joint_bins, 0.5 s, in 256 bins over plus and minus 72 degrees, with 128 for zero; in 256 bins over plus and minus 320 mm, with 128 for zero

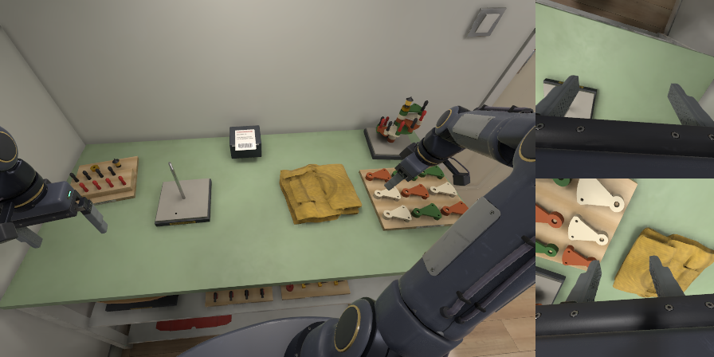R joints 38 15 -3 93 -1 52 -63, 403 -494 177, 22 10 -97, -35 94 1, 59. L joints 1 6 0 102 -21 73 5, 395 290 268, 0 0 -100, 0 100 0, 110. Torso joints 497. Base. Head -15 49. Camera 47 -21 728, 63 -17 -76, -27 -96 0

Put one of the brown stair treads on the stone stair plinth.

164 176 146 68 157 165 50 83 128 128 128 128 128 128 128 255 128 128 128 128 128 128
